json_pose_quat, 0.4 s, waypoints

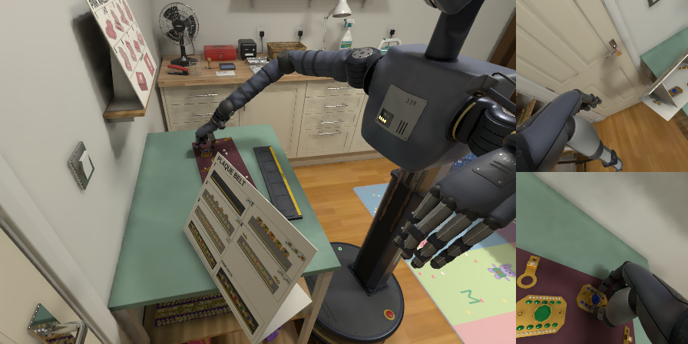R 554 -560 35, 0 -1 -100, 95 -32 0, 15, tips 15 25 124, 15 68 125, 6 43 74, -10 40 66, -22 39 59. L 401 345 426, 0 0 -100, -100 0 0, 96, tips 15 12 123, 21 -106 124, 4 -106 125, -13 -107 122, -28 -104 102. Base. Camera 729 474 718, -31 -72 -62, -93 37 3
{"right": {"position": [0.554, -0.560, 0.035], "rotation": [0.004, 0.812, 0.583, -0.002], "gripper": 0.015, "thumb": [0.015, 0.025, 0.124], "index": [0.015, 0.068, 0.125], "middle": [0.006, 0.043, 0.074], "ring": [-0.010, 0.040, 0.066], "little": [-0.022, 0.039, 0.059]}, "left": {"position": [0.401, 0.345, 0.426], "rotation": [0.000, 0.707, -0.707, 0.000], "gripper": 0.096, "thumb": [0.015, 0.012, 0.123], "index": [0.021, -0.106, 0.124], "middle": [0.004, -0.106, 0.125], "ring": [-0.013, -0.107, 0.122], "little": [-0.028, -0.104, 0.102]}, "base": [0.000, 0.000, 0.000]}

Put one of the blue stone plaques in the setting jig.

{"right": {"position": [0.553, -0.559, 0.026], "gripper": 0.008, "thumb": [0.015, 0.030, 0.124], "index": [0.015, 0.066, 0.125], "middle": [0.006, 0.043, 0.073], "little": [-0.021, 0.039, 0.059]}}
